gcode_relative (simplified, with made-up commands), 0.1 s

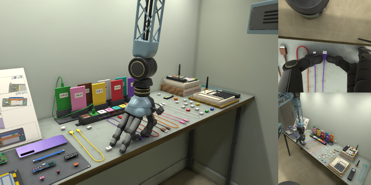R 315 520 828, -2 3 -100, -60 80 4, 8, tips 0 -17 156, 30 110 169, 0 14 160, -30 109 169. Base. Camera -398 589 1231, 95 -9 -29, -9 -100 0

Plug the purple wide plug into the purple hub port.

G91 G1 X-4.4 Y-1.8 Z3.2 A0.0 B0.0 C0.0 S0.0
M100 (index) 0.0 -3.0 2.5
M100 (ring) 0.0 -1.4 -0.3
